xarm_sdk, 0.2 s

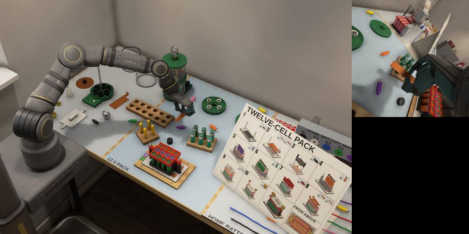R 517 -291 931, 0 -1 -100, 0 -100 1, 7, tips 15 25 91, 15 51 92, 5 38 53. Base. Camera -459 -913 2029, 60 40 -69, 56 -83 0
arm.set_servo_cartesian([516.7, -291.3, 931.2, 179.5, 0.1, 0.2])
arm.set_gripper_position(72)
arm.move_thumb(14.7, 24.8, 90.7)
arm.move_index(15.2, 50.9, 92.0)
arm.move_middle(5.2, 37.6, 53.4)
base.move(0.0, 0.0, 0.0)

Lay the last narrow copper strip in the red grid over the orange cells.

arm.set_servo_cartesian([495.7, -294.5, 930.9, 179.5, 0.1, -12.8])
arm.set_gripper_position(0)
arm.move_thumb(15.5, 31.2, 88.1)
arm.move_index(16.0, 45.8, 89.3)
arm.move_middle(5.2, 37.6, 53.8)
